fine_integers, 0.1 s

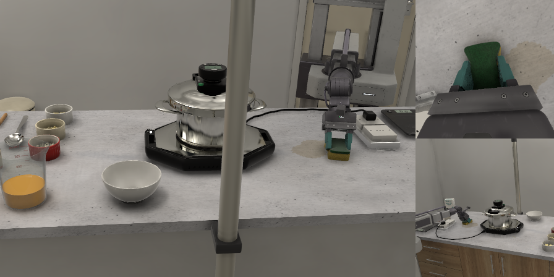R 686 12 28, 53 10 -84, 21 -98 1, 48. Base. Camera 2171 -43 703, -88 -21 -42, -25 97 4
68559,1168,2785,-29505,-3114,-8664,4813,0,0,0

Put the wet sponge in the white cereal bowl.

69042,1133,2686,-29442,-3117,-8641,4665,0,-6,-3
